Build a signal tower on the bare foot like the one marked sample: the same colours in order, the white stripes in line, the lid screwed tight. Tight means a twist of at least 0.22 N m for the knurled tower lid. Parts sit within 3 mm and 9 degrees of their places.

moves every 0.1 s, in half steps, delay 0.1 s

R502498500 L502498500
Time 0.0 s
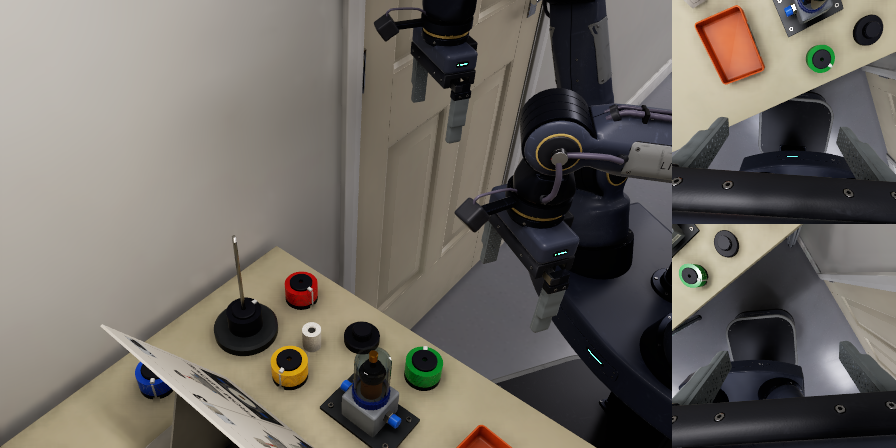C541 R535629454500600500468500595110e592591504 L553647382500600500467500595110e630591368

R502496500 L502496500
R502488500e500488500 L502488500e498488500
R502476502e500476500 L502476502e500476500
R502464502e500462500 L502464502e500462500
R502454502e498458498 L502454502e500458500
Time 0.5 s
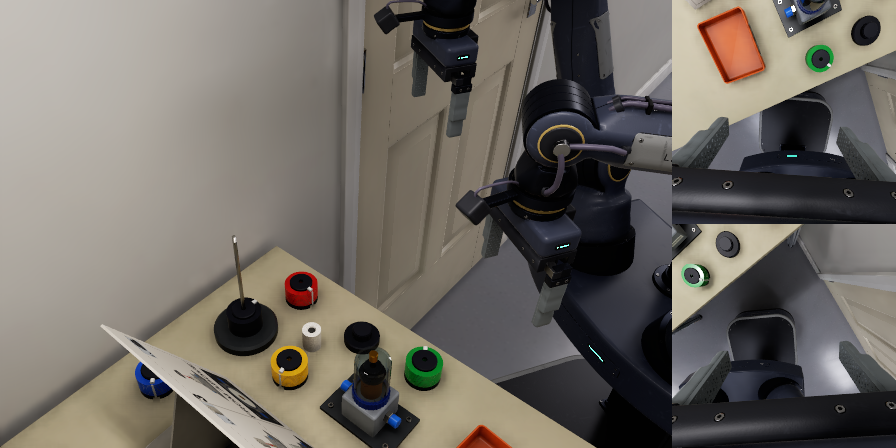C541 R535625454500600500468500595110e592587504 L553643382500600500467500595110e630586368

R502444500e497456496 L502444500e498456500
R502446500e497458496 L502446500e498458500
R502452500e498458498 L502452500e498458500
R502456500e498458500 L502456502e498456500
R502454500e500456500 L502456502e498456500
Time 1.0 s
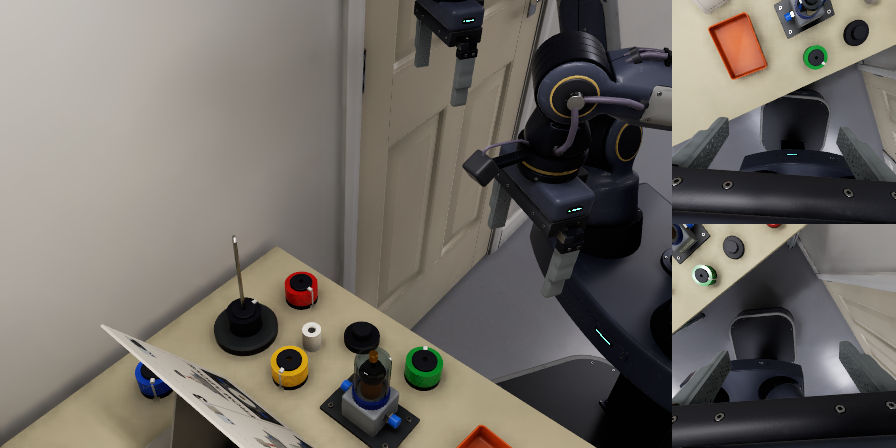C541 R535613454500600500468500595110e592578503 L553631382500600500468500595110e630578368

R504456499e500456500 L502458500e500456500
R504456499e500456500 L502456500e500456500
R502454502e500454500 L502454500e500454500
R502454502e500454500 L502454502e500456500
R502456502e500456500 L502454500e500456500
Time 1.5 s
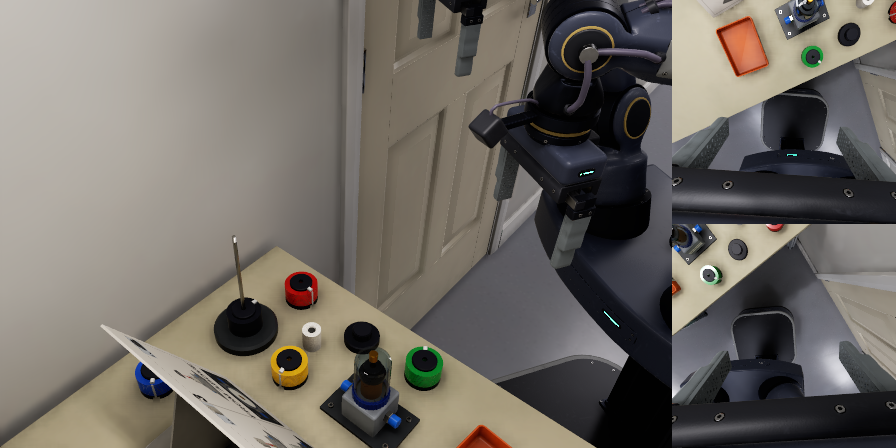C541 R535602454500600500468500595110e592566503 L553620382500600500468500595110e630566368

R502456500e498456500 L502454500e500456500
R502454500e498456500 L502456500e500456500
R502454500e500456498 L502454502e500456500
R502456502e500456500 L502456502e500456500
R504456499e500456500 L502456502e500456500
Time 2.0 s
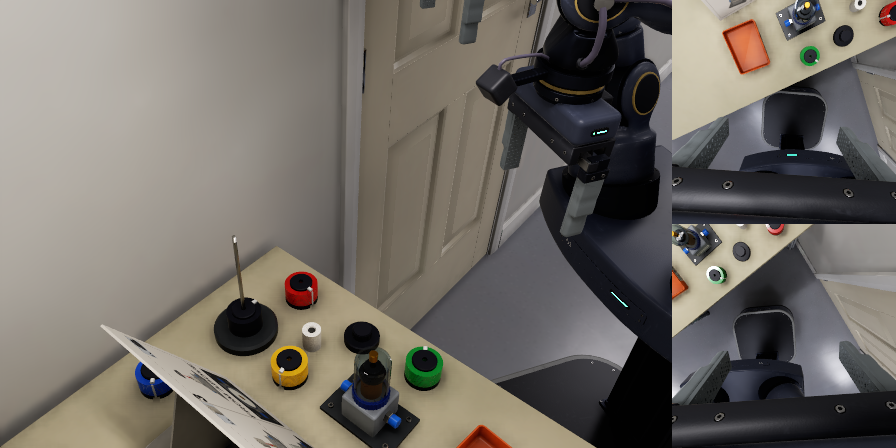C541 R535590454500600500468500595110e592553503 L553607382500600500467500595110e630552368

R502456502e500456500 L502458500e500456500
R502462500e500456500 L504462499e500458498
R502474500e500462502 L504472499e500464498
R504486501e500478502 L502486500e500478500
hold
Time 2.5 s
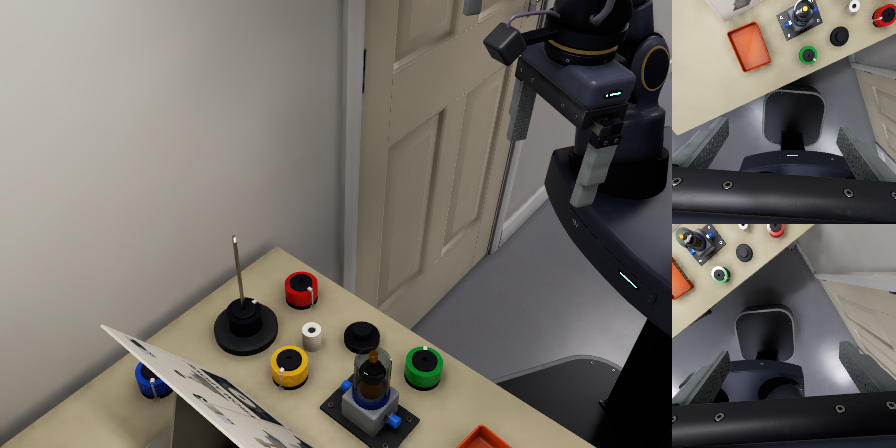C541 R535582454500600500468500595110e592543504 L553599382500600500467500595110e630543368

R502498502 L502498502
hold
R502498500
hold
B502498504
B508494513
B516488526
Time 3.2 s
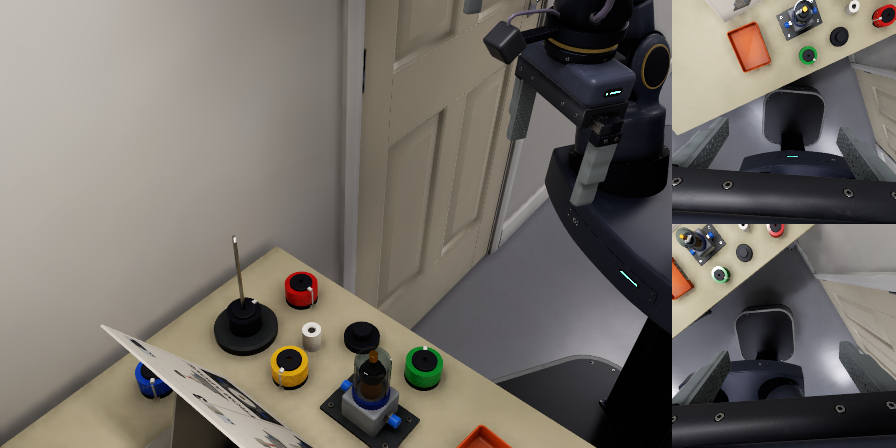C541 R535582454500600500467500595110e592543504 L553599382500600500467500594110e630543368

B525483539
B532478551
B539474561
B543471568
B547469575
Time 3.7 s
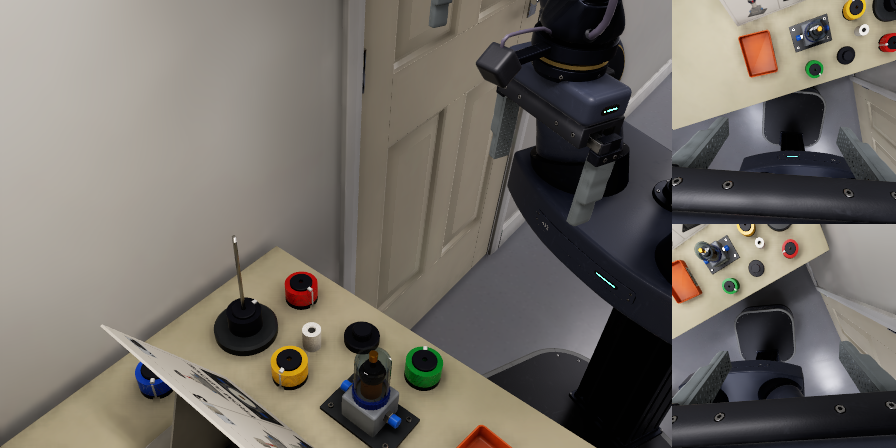C541 R519582441500600500454500589110e568543499 L547599373500600500454500589110e625543370

B550466581
B551466582
B550467579
B549468577
B547469574
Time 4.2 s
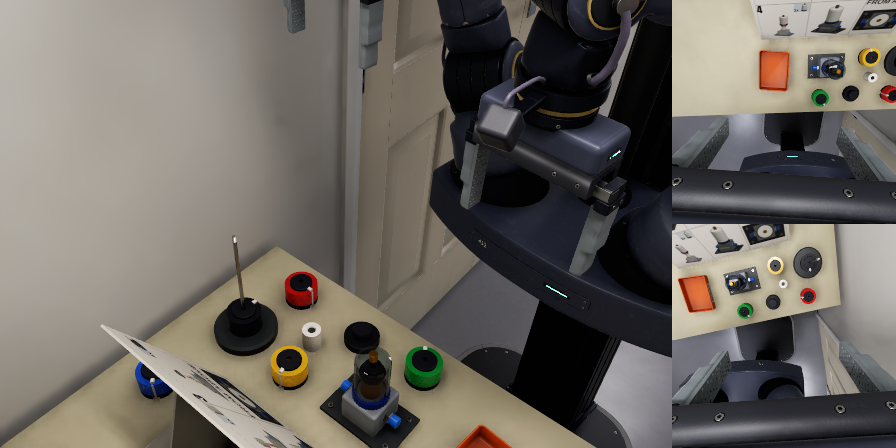C541 R494582412500600500431500572110e526543481 L540599354500600500431500572110e617543373

B542471567
B537475559
B530479549
B523484537
B514489524
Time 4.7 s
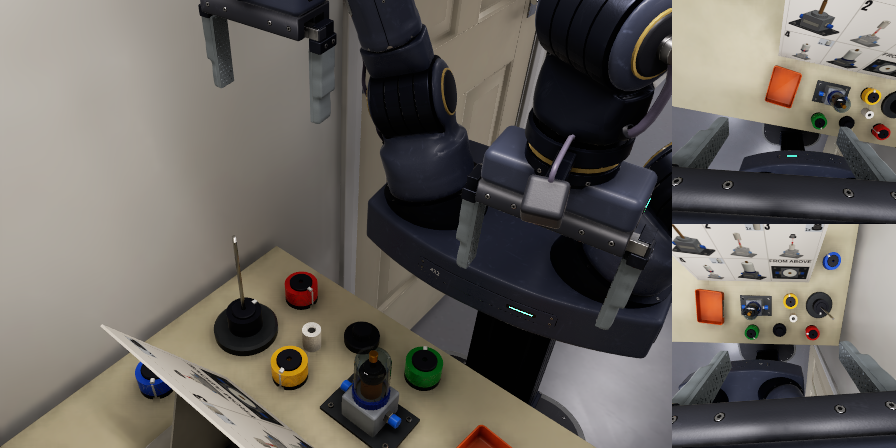C541 R481582383500600500416500555110e496543458 L539599337500600500416500555110e609543374

B507495511
hold
hold
hold
hold
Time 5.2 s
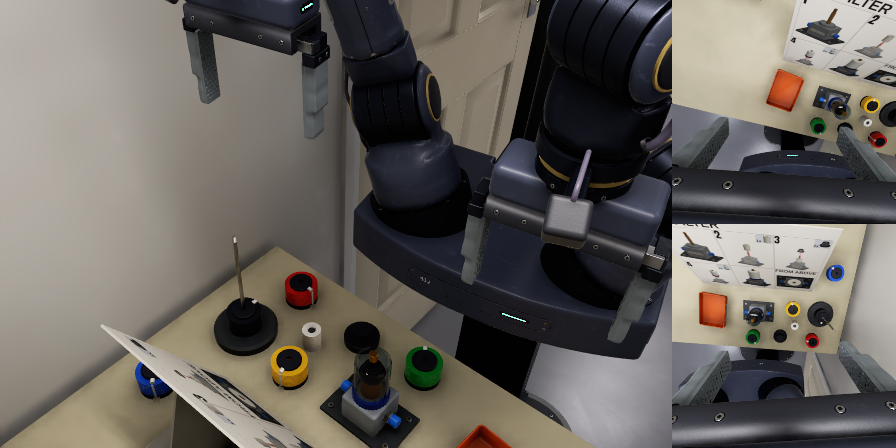C541 R480582378500600500414500551110e491543453 L540599335500600500414500551110e608543374

hold
hold
hold
R487524507502504500466 L499508525496510503500
R469552510506508497500 L493520548491522506500
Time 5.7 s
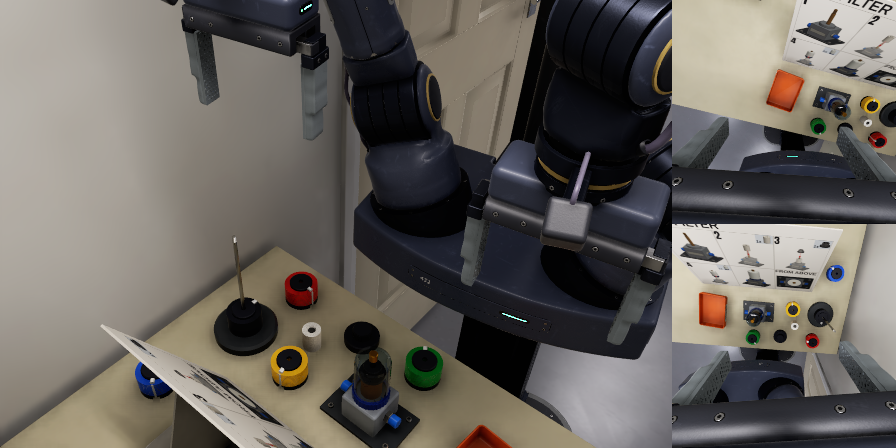C541 R480582378500600500414500551110e491543453 L540599334500600500414500551110e608543373

R450580515507514495500 L485534572488536510500
R439592520507518495500 L479542581484544513500
R431596523509522494500 L477546584485548515500
R430594527509522492500 L477544586487550517500
R428592530511522492500 L482544587489550518500
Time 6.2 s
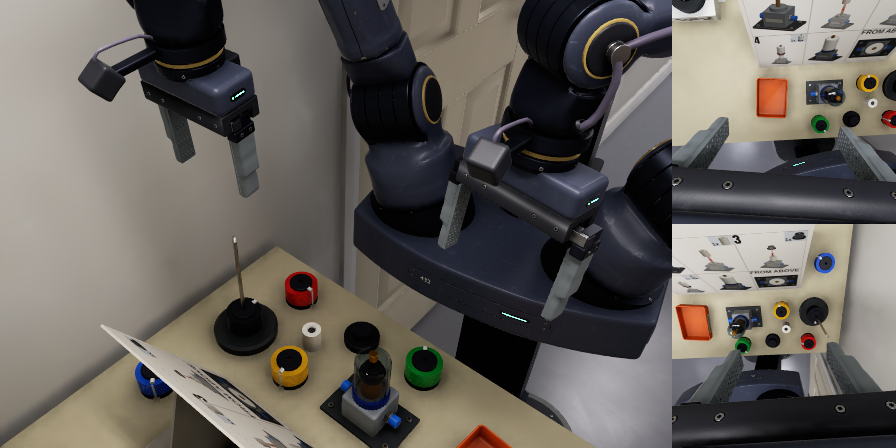C541 R465604382506600507423500564077e488544452 L535610353488599490438500578110e616541379

R430590529512522490500 L485544592489550518500
R430596529514520487500 L492546599490548520500
R432596527514518485500 L496544600494546522500
R437596524515516483500 L505544603496542521500
R441600519517516481500 L510546606498542521500
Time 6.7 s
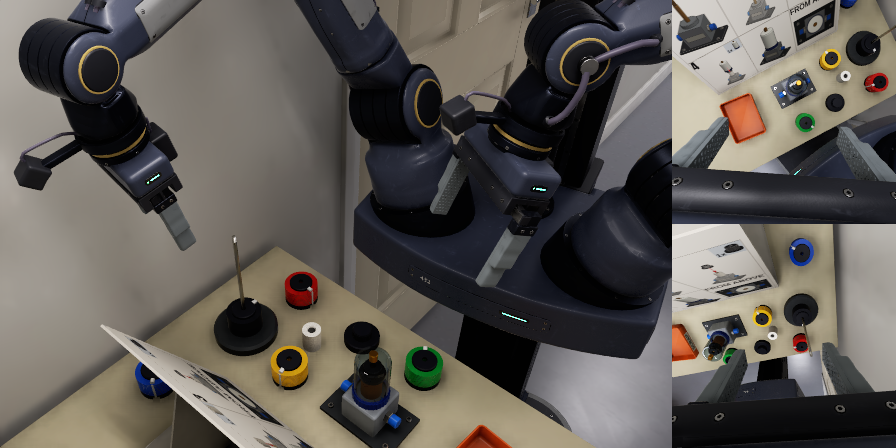C541 R447628389520597516435500576076e479549444 L532621377467594492475500597110e625542384

R445602512516512479500 L513546601497536519500
R451606509516510479500 L513544591499530516500
R462606503516506479500 L509538570500524512500
R469610498516504479500 L503528548501518508500
R478612492516502479500 L500516524
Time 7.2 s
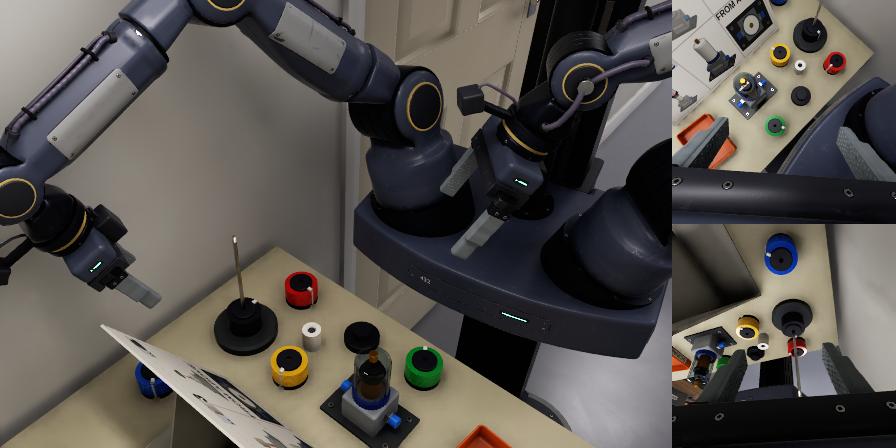C541 R434656391540587528443500582076e462568427 L535633399453588501503501600110e630542387

R486612492515502481500 L501504508502502502500
R499608496513500483500
R506598501510500486500
R511580506506502491500 L502500502
R510554508503502495500
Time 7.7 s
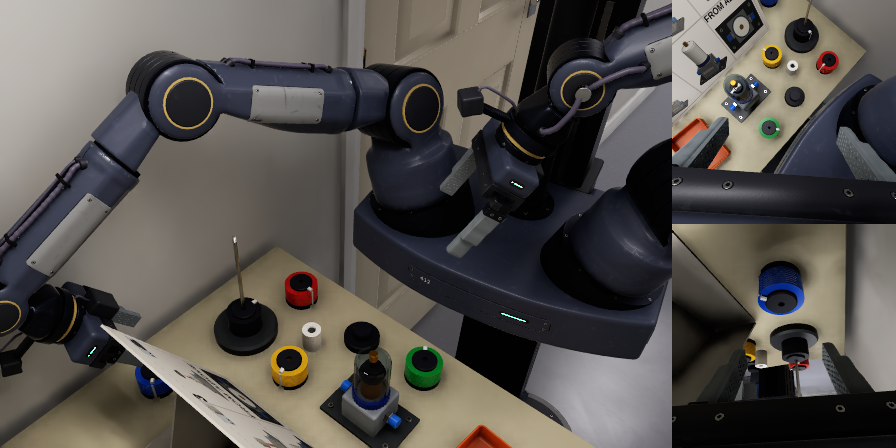C541 R432683390554575537443500582076e451596414 L534634401452588503505500600110e629542386

R507528507
R503508504500500500500
hold
hold
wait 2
R504496501
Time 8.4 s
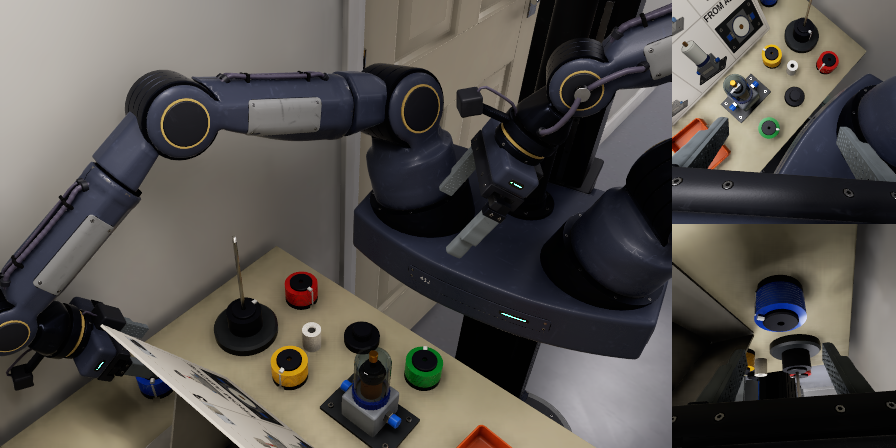C541 R433689391555574537444500583076e449602413 L534634401452588503505500600110e628542386

L504498501
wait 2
L502500502
hold
R502506500
R502524500
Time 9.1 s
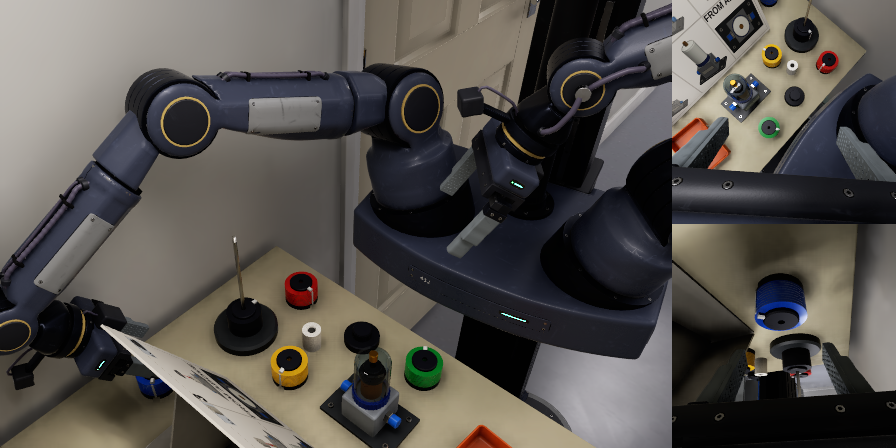C541 R433689391555574537444500583076e449602413 L534634401452588503505500600110e629542386

R500538500
R500546500
R500544500
R502540502
R502532502
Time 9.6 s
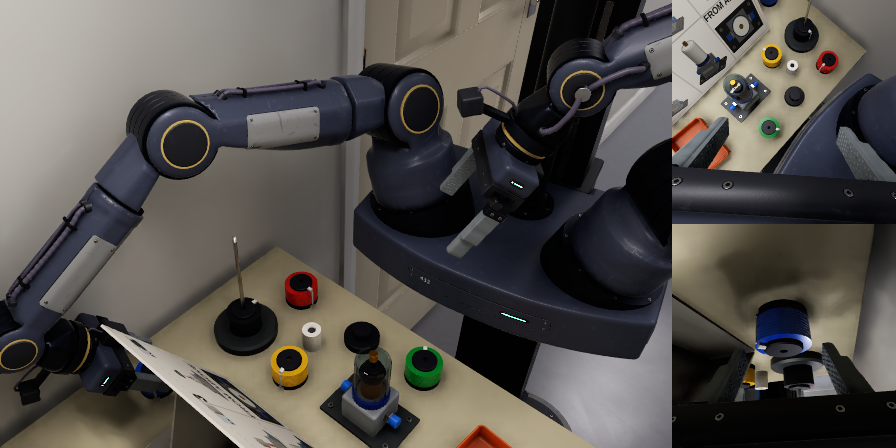C541 R433699391556574538444500583076e449611411 L534634401452588503505500600110e629542386

R502522502
R500514500
hold
hold
hold
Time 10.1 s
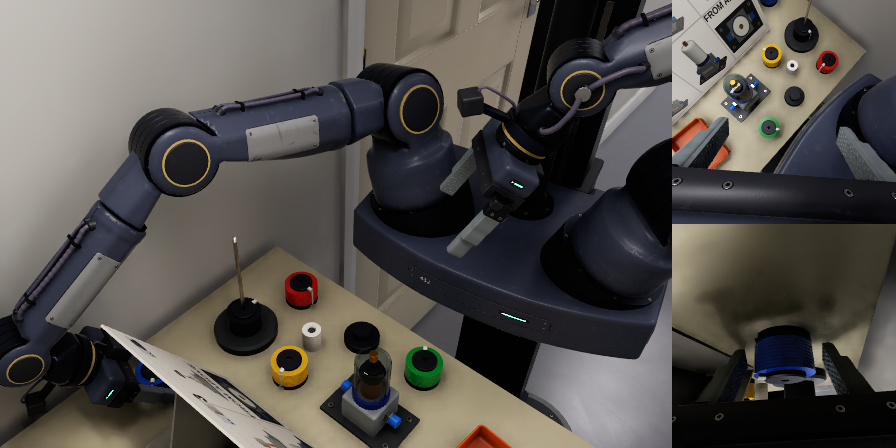C541 R433704391556574538444500583076e448614411 L534634401452588503505500600110e629542386

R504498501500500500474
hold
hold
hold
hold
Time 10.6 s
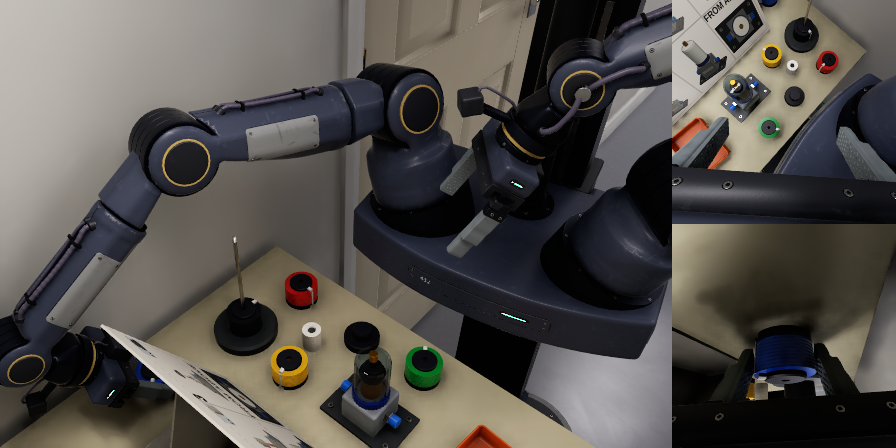C541 R433704391556574538444500583056e448614411 L534634401452588503505500600110e629542386

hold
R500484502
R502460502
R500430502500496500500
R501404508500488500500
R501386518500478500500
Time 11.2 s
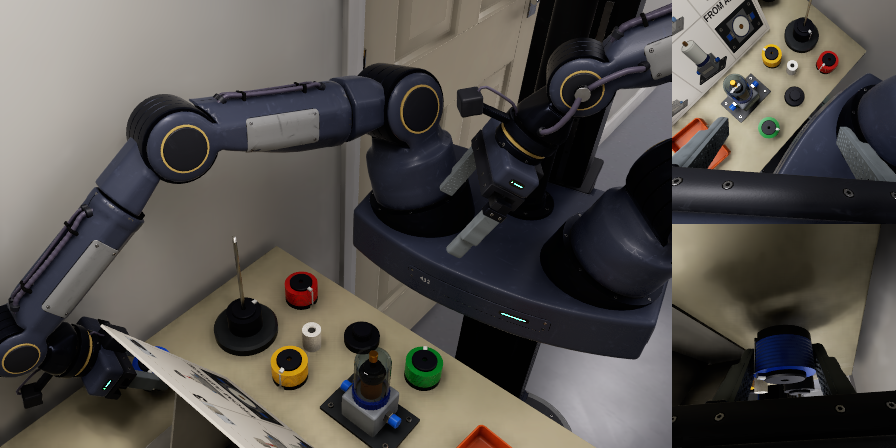C541 R433697391555574538443500582056e449608412 L534634401452588503505500600110e629542386

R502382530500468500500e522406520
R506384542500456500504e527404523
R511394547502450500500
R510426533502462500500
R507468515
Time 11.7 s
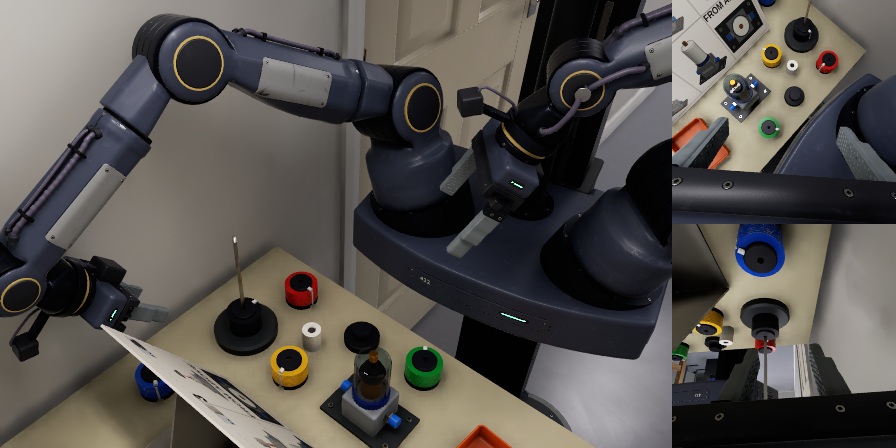C541 R433668399541575552421500561050e455583417 L534634401452588503505500600110e629542386

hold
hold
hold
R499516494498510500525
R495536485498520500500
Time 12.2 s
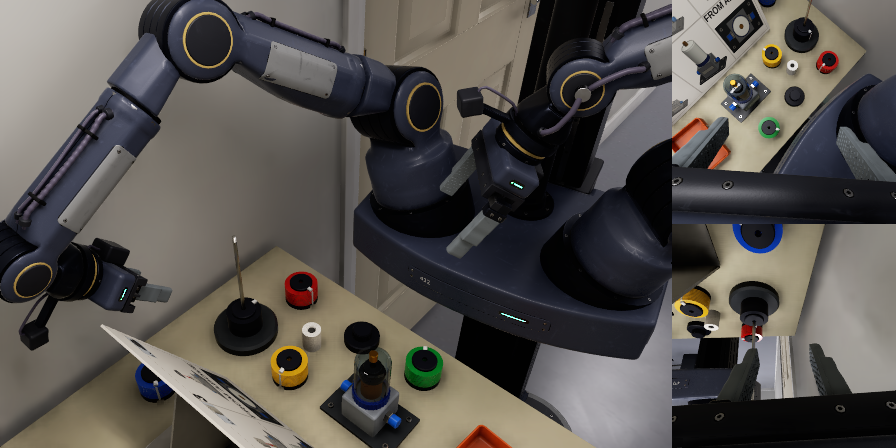C541 R434665401537574556417500555057e457581418 L534634401452588503505500600110e629542386

R494558477498530502500
R496570468498536502500
R499576464498540500500
R501572461500538500500
R505558471502528500500
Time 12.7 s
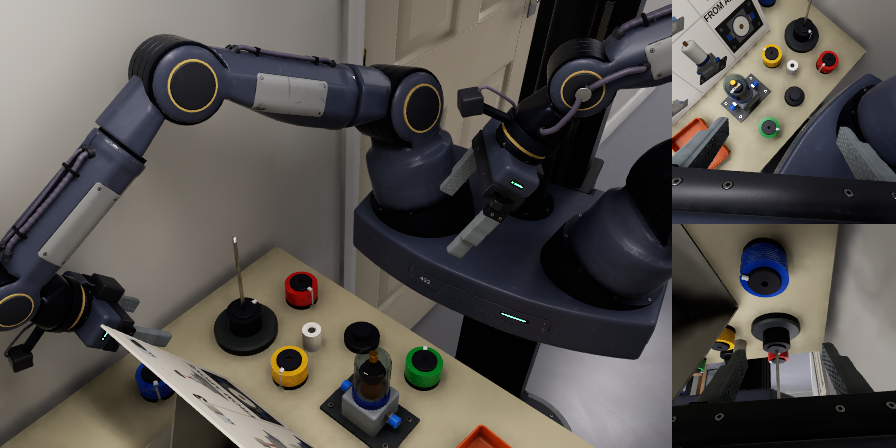C541 R433679394550575544434500575075e452594415 L534634401452588503505500600110e629542387

R507540482500518498500
R507520495
hold
R504498501500500502500
hold
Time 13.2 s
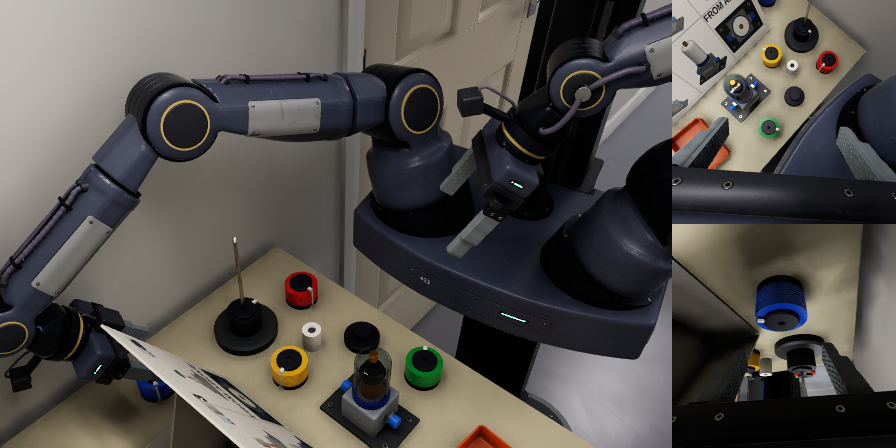C541 R433689390556574536446501584075e449603413 L534634401452588503505500600110e629542387

hold
R500516502
R500534500
R500544502
R502544500500498500500
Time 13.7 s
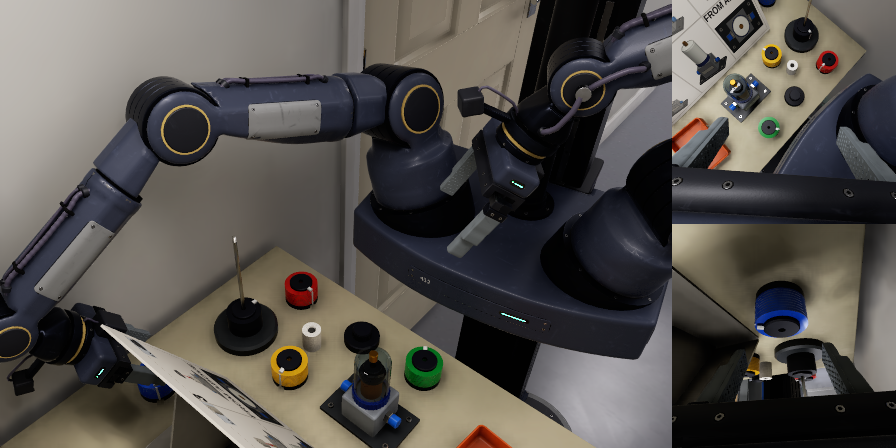C541 R433692390556574536446500584075e449605412 L534634401452588503505500600110e629542387

R502542502
R502538502500500500500
R500528502
R502518500
R502510500
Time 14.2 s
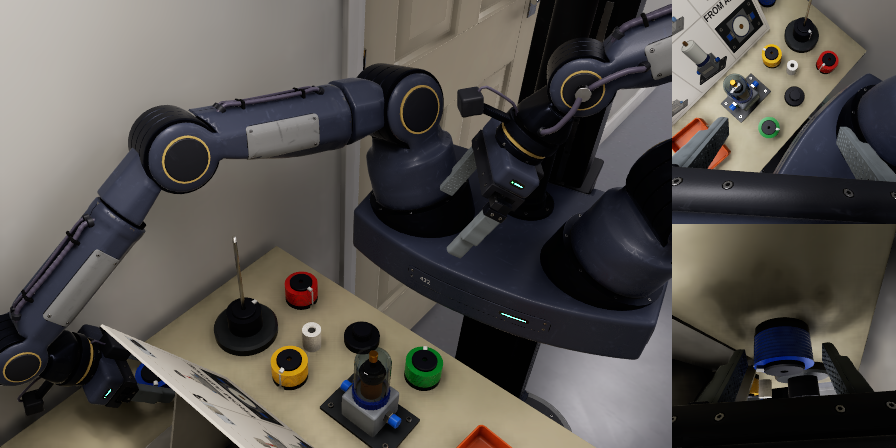C541 R433702390556574537445500584075e448614411 L534634401452588503505500600110e629542387

R502502502
hold
hold
R502498500500500500472
hold
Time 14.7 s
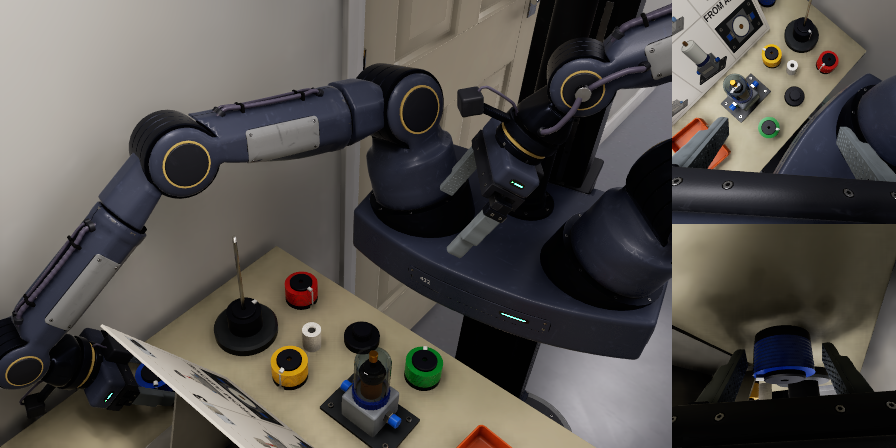C541 R433704390556574537446500584075e448615411 L534634401452588503505500600110e629542387

hold
hold
hold
hold
R502494502
R502472502500500500504
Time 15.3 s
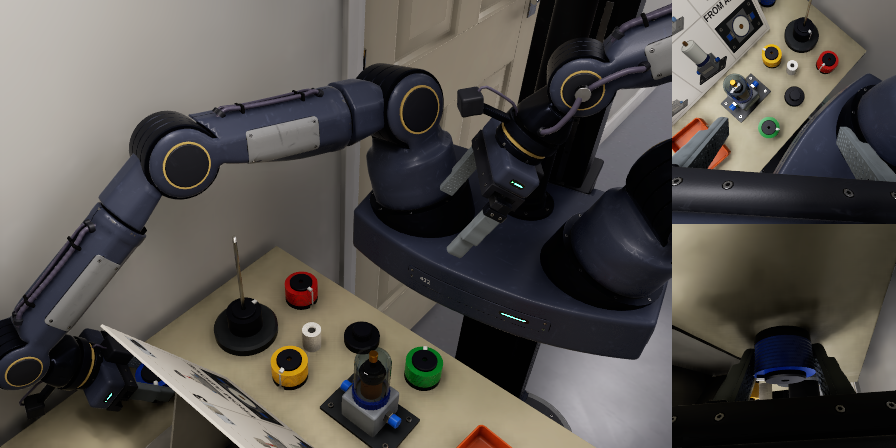C541 R433704390556574537446500584055e448615411 L534634401452588503505500600110e629542387

R502446502500498500500
R501414506498490500500
R501394516500480500500
R500384533500466500500
R503390546502456500500
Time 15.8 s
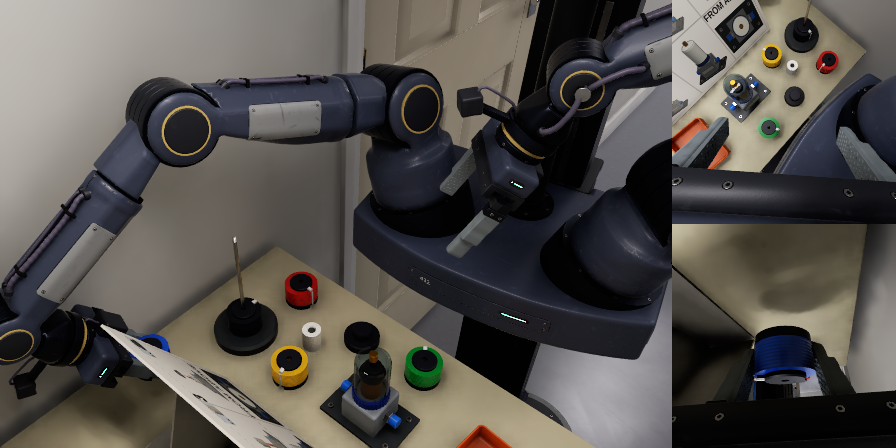C541 R433685392552575541438500578055e451597413 L534634401452588503505500600110e629542386

R508396553500450500500
R514404552502446500500
R519408549502442500500
R528416542502440500500
R535420532500440500500
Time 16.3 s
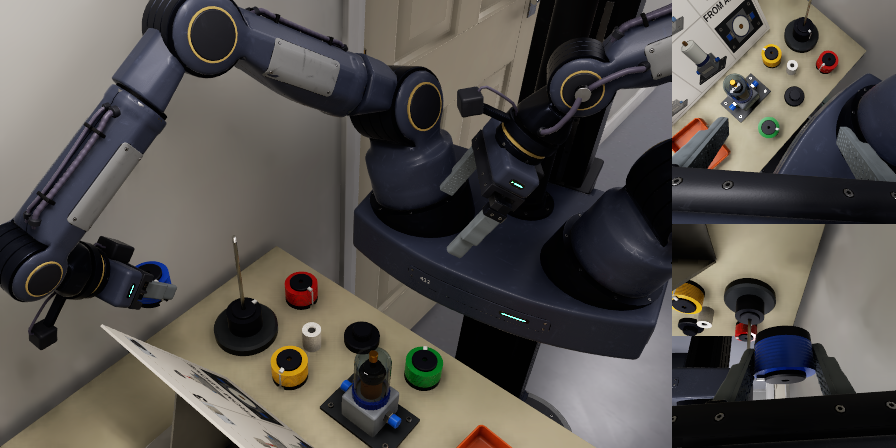C541 R435662403531574559411500546055e460576419 L534634401452588503505500600110e629542386

R541422523500438500500e551426543
R547428514500438500500
R552434507502438500500
R557442501502438500500
R558448497502438500500
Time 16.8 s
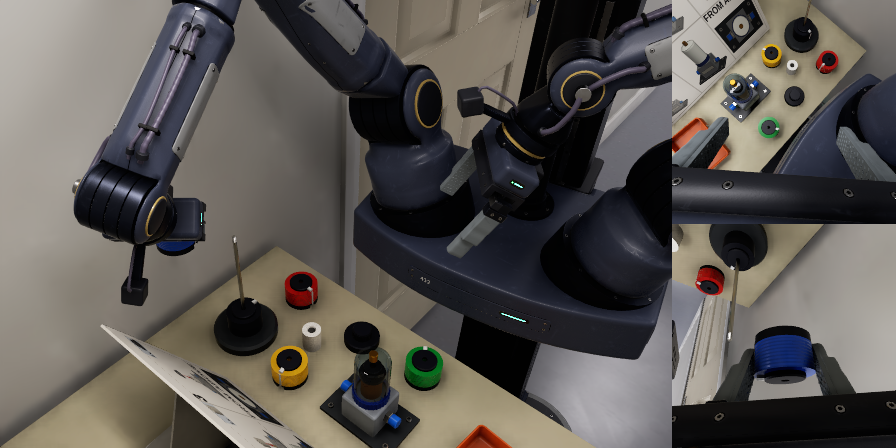C541 R446644408495575566400500493055e474557430 L534634401452588503505500600110e629542386

R560458495500436500500
R558470495500436500500
R554490504500436500500
R541510515500438500500
R520530533500444498500
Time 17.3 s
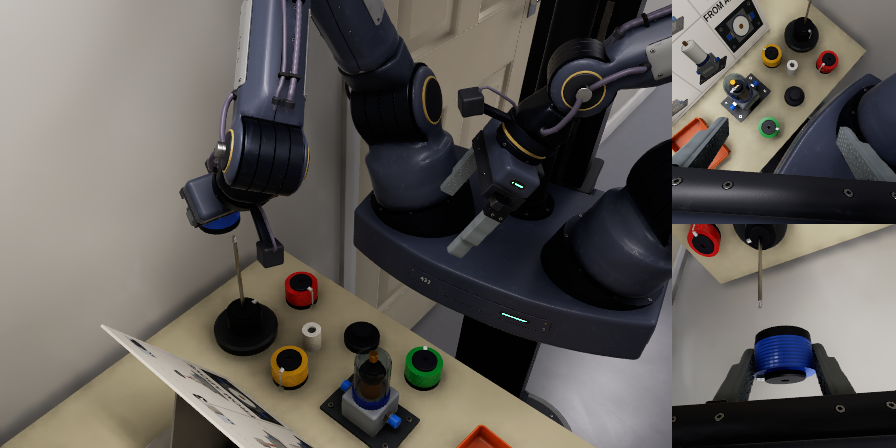C541 R460635407460574553420500440055e485547441 L535634401452588503505500600110e629542386

R500542543500450498500
R488542543500462500500
R486530531500474500500
R491516518500486500500
hold
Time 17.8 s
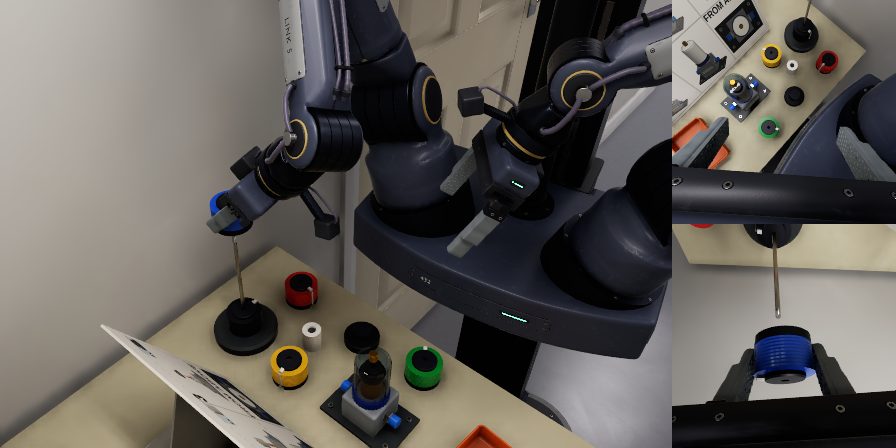C541 R460644416442574533450500413055e488545451 L535634401452588503505500600110e629542386

hold
hold
R500512500500496500500
R500524500500492500500
R500530502500492500500
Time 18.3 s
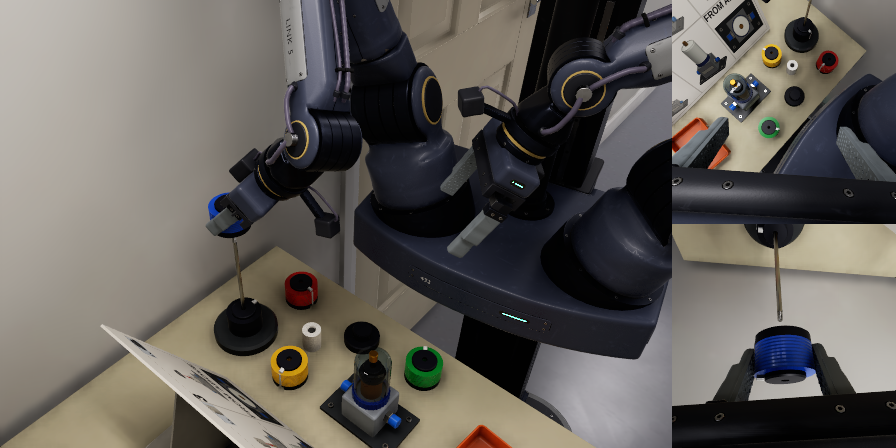C541 R460647417441574531454500411055e487545449 L535634401452588503505500600110e629542386

R502526502
R502524502500498500500
R502522500
R502524502
R502528502
